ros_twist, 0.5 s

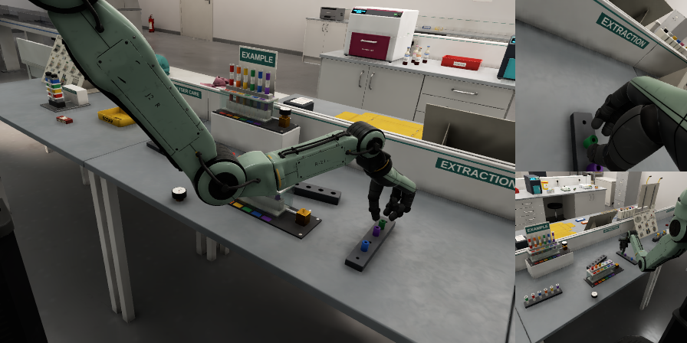R 721 -228 66, 0 0 -100, 92 -39 0, 23, tips 19 35 148, 31 77 150, 8 77 150, -13 48 79. Base. Camera -93 -591 587, 61 65 -45, 75 -66 5

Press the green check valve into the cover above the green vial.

twist: {linear: {x: -0.002, y: 0.000, z: -0.044}, angular: {x: 0.00, y: 0.00, z: 0.00}}
gripper: {position: 0.014}
thumb: {thumb_x: 0.000, thumb_y: 0.007, thumb_z: 0.000}
index: {index_x: -0.001, index_y: -0.011, index_z: -0.001}
middle: {middle_x: 0.000, middle_y: -0.008, middle_z: 0.000}
ring: {ring_x: 0.000, ring_y: 0.000, ring_z: 0.000}
cmd_vel: {linear: {x: 0.000, y: 0.000}, angular: {z: 0.000}}
